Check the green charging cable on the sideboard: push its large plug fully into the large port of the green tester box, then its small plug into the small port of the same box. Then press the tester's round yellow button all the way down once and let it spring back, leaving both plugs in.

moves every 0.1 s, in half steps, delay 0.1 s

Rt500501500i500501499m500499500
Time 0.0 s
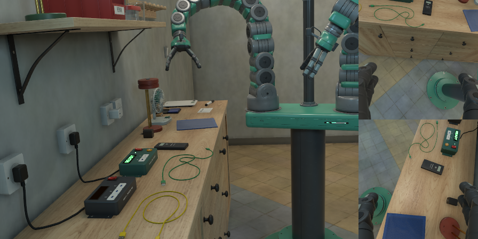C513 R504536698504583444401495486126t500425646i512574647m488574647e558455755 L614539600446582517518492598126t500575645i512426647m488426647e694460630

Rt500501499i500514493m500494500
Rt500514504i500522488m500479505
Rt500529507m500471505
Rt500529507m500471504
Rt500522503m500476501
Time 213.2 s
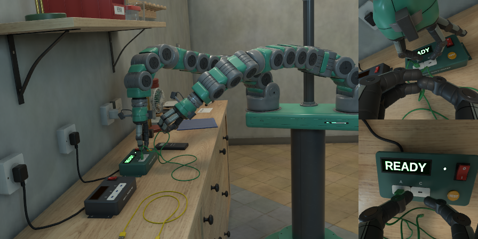C513 R460597591497599489508511599060t500483645i512603628m488516647e504526646 L480583587422562493529547583000t500507630i512497630m488498632e586528627

R505498509499506492500 L504498501
R509496520497512484500 L507496502
R510494530495518479500 L511494502
R514492535494520475500 L514494504
R517492537493522473500 L516494503
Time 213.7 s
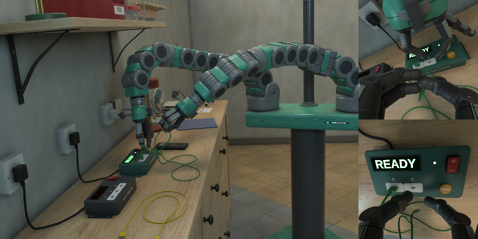C513 R462596596508599486519513597060t500483645i512603628m488516647e501523650 L482582587421561493529547583000t500507630i512497630m488498632e588526627

R518492534492522471500 L514492504
R522498528492522471500 L513492502
R525502519492522471500 L515494501
R530502509492524471500 L515494501
R536506500492524471500 L516494503
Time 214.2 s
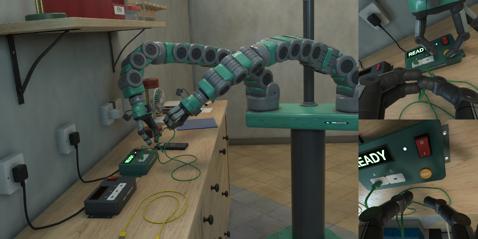C513 R469595602528592474542512590060t500483645i512603628m488516647e496518660 L486580588421562493529547583000t500507630i512497630m488498632e591521626

R537508498493522473500 L514492504
R537508496493522473500 L513490502
R537510496495520472500 L513494502
R528508497494518477500 L511496502
R524508496496514482500 L510498503
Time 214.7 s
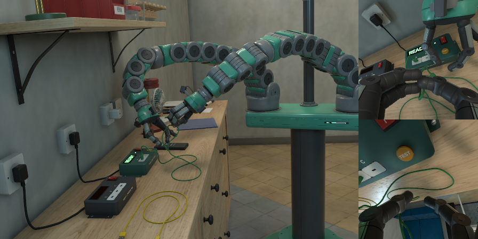C513 R479597601543581461562504578060t500483645i512603628m488516647e494519665 L489578588421561493529547583000t500507630i512497630m488498632e595517626

R518506498497510486500 L507498502
R508502499
R502502499499502498500
hold
R500500500
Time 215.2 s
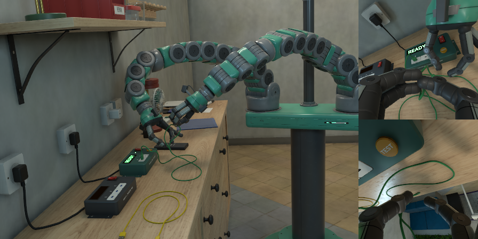C513 R482598601547577457567501574060t500483645i512603628m488516647e494520667 L490578589422562493529547583000t500507630i512497630m488498632e596515626

hold
hold
Rt500493501m500507500
hold
Rt500494500
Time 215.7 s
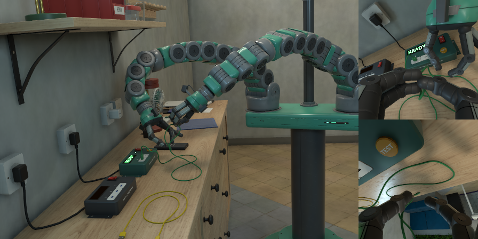C513 R482598601547577457567501574064t500480646i512603628m488519647e494520668 L490578589422562493529547583000t500507630i512497630m488498632e596515626

hold
hold
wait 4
R501502496500502500500
R502502489500506500500
R506504481500508500500
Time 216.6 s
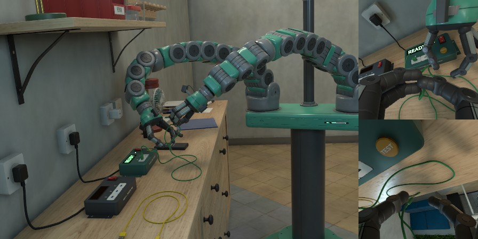C513 R482598600547577457567501574070t500476645i512603628m488523647e494520667 L490578589422562493529547583000t500507630i512497630m488498632e596515626

R507504478500510500500
R507504478500508500500
R506504481500506500500
R505504484
R504502486500502500500
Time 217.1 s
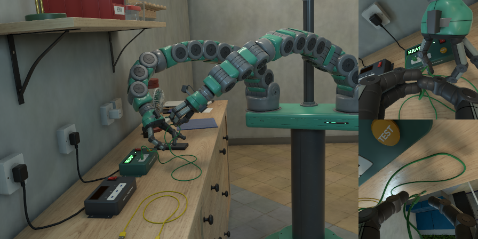C513 R483599595544577454572501569070t500476645i512603628m488523647e496520665 L490578589422562493529547583000t500507630i512497630m488498632e596515626

R502500489
R501500491
hold
hold
hold
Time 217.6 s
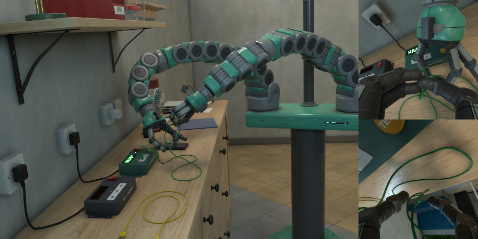C513 R484599592543577453573500568070t500476645i512603628m488523647e497520663 L490578589422562493529547583000t500507630i512497630m488498632e596515626

hold
R501500502
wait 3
Rt500515500m500484499
hold
Rt500512500m500485499
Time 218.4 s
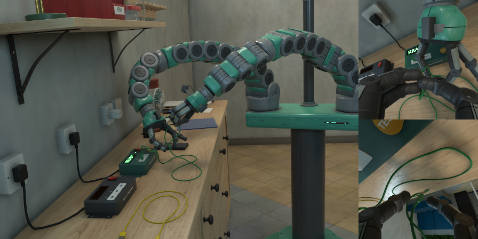C513 R484599592543577453573500568060t500483646i512603628m488517647e497520663 L490578589422562493529547583000t500507630i512497630m488498632e596515626

Rm500493499
hold
Rt500503500m500496499
Rt500504499m500494498
Rt500506498m500493498
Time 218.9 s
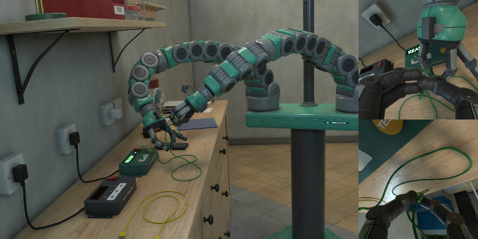C513 R484599592543577453573500568048t500490646i512603628m488508646e497520663 L490578589422562493529547583000t500507630i512497630m488498632e596515626

Rt500508496m500492497
Rt500509494m500492496
Rt500510493m500491495
hold
hold
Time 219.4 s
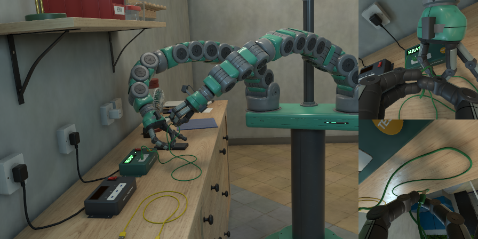C513 R484599592543577453573500568044t500495643i512603628m488508646e497520663 L490578589422562493529547583000t500507630i512497630m488498632e596515626

Rt500494504m500498499
hold
Rt500493505
Rt500498501m500501501
Rt500501500
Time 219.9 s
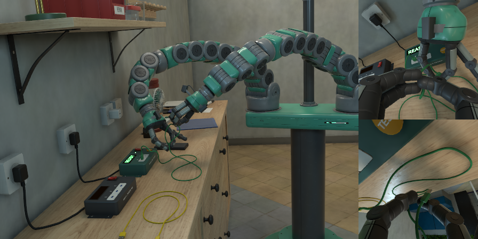C513 R484599592543577453573500568047t500490646i512603628m488505645e497520663 L490578589422562493529547583000t500507630i512497630m488498632e596515626

Rt500502499
Rt500501500
hold
Rt500498500m500504501
Rt500490500m500512501
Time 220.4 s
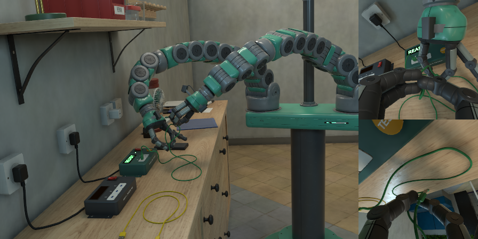C513 R484599592543577453573500568046t500491646i512603628m488506646e497520663 L490578589422562493529547583000t500507630i512497630m488498632e596515626

hold
hold
hold
hold
hold
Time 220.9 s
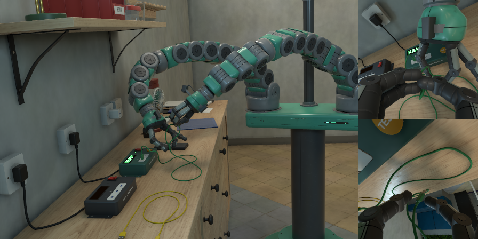C513 R484599592543577453573500568062t500482646i512603628m488517647e497520663 L490578589422562493529547583000t500507630i512497630m488498632e596515626

hold
hold
hold
L501500502500496500500
R501500502503498501500 L501500504500490500500
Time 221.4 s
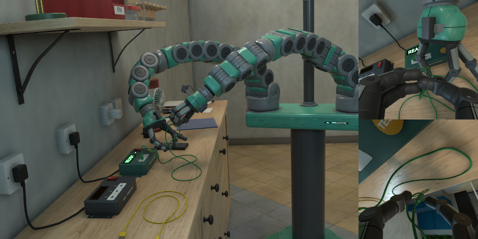C513 R484599592543577453573500568062t500481646i512603628m488518647e497520663 L490578589422562493529547583000t500507630i512497630m488498632e596515626

R499500503505496503500 L501498504500486500500
R498500501505496503500 L503498501500484500500
R498500501505498503500 L501502504500482500500
R498500501505498503500 L501502504500484500500
R498500501503498503500 L501500504500488500500
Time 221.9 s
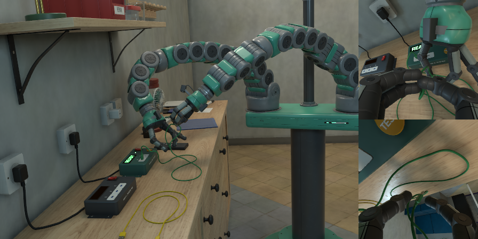C513 R484600593543580458571499570062t500481646i512603628m488518647e497520662 L491578590423562482518547587000t500507630i512497630m488498632e596511629

L503500501500490500500
R501500502 L501502502
hold
hold
hold
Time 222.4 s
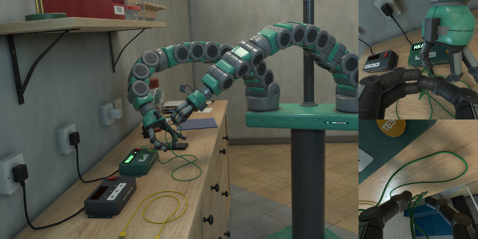C513 R484600593543580459571499571062t500481646i512603628m488518647e498520661 L491578590424562478513547588000t500507630i512497630m488498632e595509632

hold
R499500498
hold
R499498498
hold
R500500500
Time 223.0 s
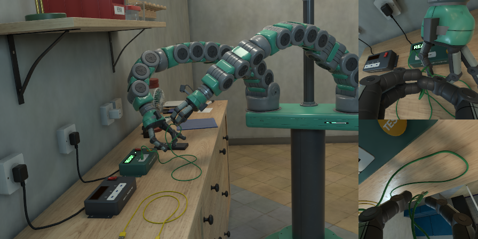C513 R484599593543580459571499571062t500481646i512603628m488518647e498520661 L491578590424562478513547588000t500507630i512497630m488498632e595510632

hold
Rt500509500m500491500
Rm500488499
hold
hold
hold
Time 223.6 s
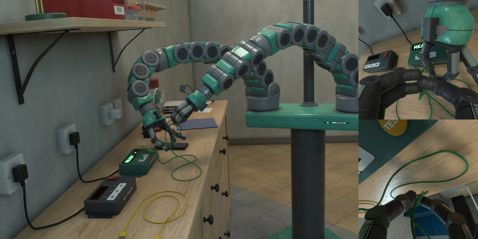C513 R484599593543580459571499571050t500489646i512603628m488508646e498520661 L491578590424562478513547588000t500507630i512497630m488498632e595510632

Rt500503499m500497499
Rt500504499m500496498
Rt500506497m500495497
Rt500508496m500494497
Rt500509494m500493496
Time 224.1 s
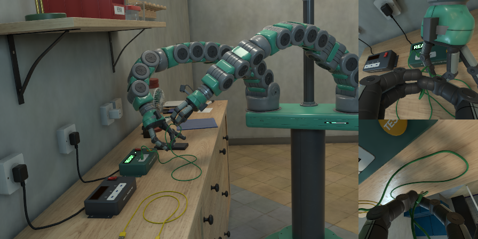C513 R484599593543580459571499571047t500491646i512603628m488507646e498520661 L491578590424562478513547588000t500507630i512497630m488498632e595510632

Rt500509494
hold
hold
hold
R489498499497504503500 L497504499500502500500
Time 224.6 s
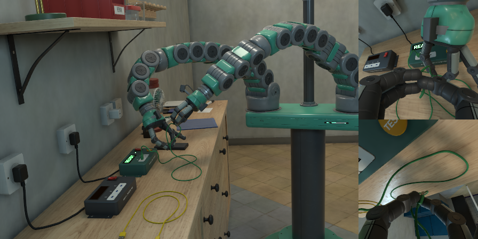C513 R484599593543580459571499571044t500494643i512603628m488508645e498520661 L491578590424562478513547588000t500507630i512497630m488498632e595510632

R477496499492508509500t500496503m500496500 L492510496500504500500
R464494500487514513500t500496504m500494500 L488516496500506500500
R460494501484518516500m500492500 L486518496500508500500
R458494500483520518500t500502500m500491499 L484516495498510501500
R458494500483520518500t500508495m500492497 L485512492498510501500
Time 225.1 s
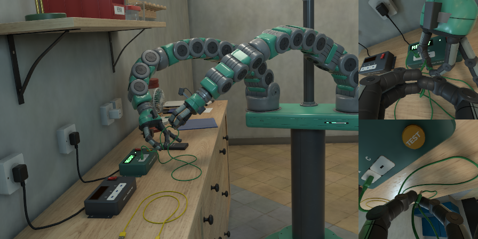C513 R477599593532580449576510564048t500489646i512603628m488506647e498516666 L489581589424562482517546587000t500507630i512497630m488498632e594514630

R460502501485520518500t500511493m500494496 L485516494500508500500
R463502502483520518500 L484518497500508500500
R468504500485518518500t500501500m500501497 L483518493500508500500
R468506500486516515500t500500501m500501496 L485518494500510500500
R477510499491512511500 L488516496501508502500e488538496
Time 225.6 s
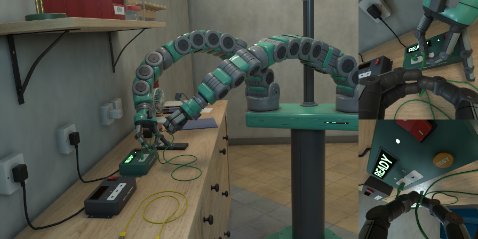C513 R465598593509574433583532546045t500493644i512603628m488508647e501513674 L484585588423562488524547585000t500507630i512497630m488498632e590522628

R482510502494510508500m500496496 L487514494499506503500
R489508499t500503499m500493498 L489512499500506500500
R494506500499504503500t500505497m500490499 L493504498500504500500
hold
R498500501t500499501m500498502 L500504500
